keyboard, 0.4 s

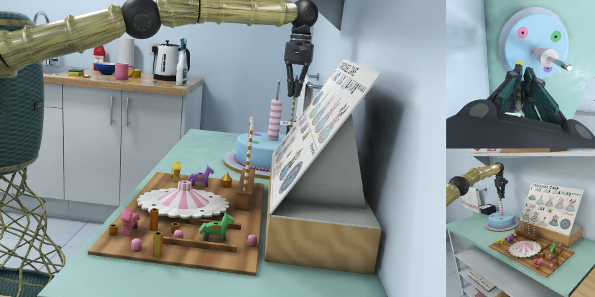R 236 168 1421, 0 100 -2, -95 0 30, 7. Base. Camera 1244, 2 25 97, 100 -8 0

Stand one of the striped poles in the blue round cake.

> d1 f18 x7
